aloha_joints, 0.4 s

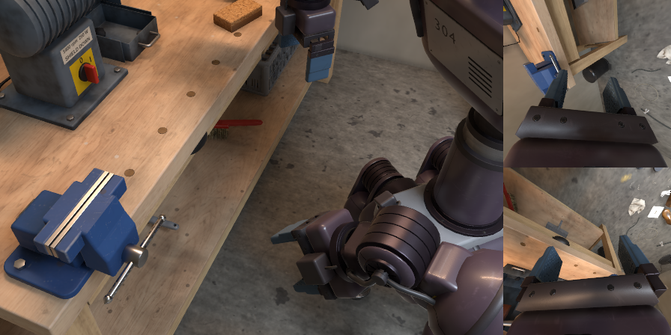R joints 93 58 -45 139 -77 106 -77, 445 -114 1059, 0 0 -100, 0 100 0, 94. L joints 49 72 -21 126 83 -61 73, 601 204 985, 34 -58 -74, -16 74 -65, 60. Torso joints 154. Camera 803 533 1576, -26 -63 -73, -93 38 0
[0.864, 1.263, -0.369, 2.199, 1.447, -1.072, 1.271, 0.64, 1.620, 1.006, -0.790, 2.431, -1.350, 1.847, -1.348, 1.00, 0.154]

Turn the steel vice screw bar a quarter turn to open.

[0.792, 1.064, -0.373, 2.121, 1.244, -0.828, 1.340, 0.64, 1.620, 1.006, -0.790, 2.431, -1.350, 1.847, -1.348, 1.00, 0.154]
